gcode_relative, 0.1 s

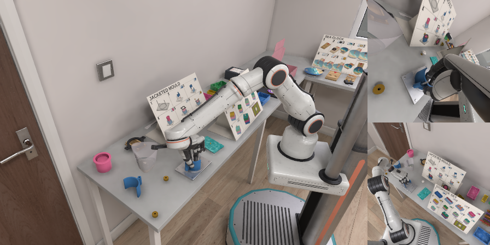R 539 182 67, -23 -6 -97, 6 -100 5, 10, tips 20 50 176, 33 81 178, 6 81 178, -15 61 80, -31 59 72. Base. Camera 381 1045 879, 19 -81 -56, -97 -23 1

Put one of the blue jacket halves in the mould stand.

G91 G1 X0.2 Y-0.2 Z5.6 A0.0 B0.0 C0.0 S17.1
M100 (thumb) 0.5 -1.2 0.0
M100 (little) 0.1 -0.3 2.1
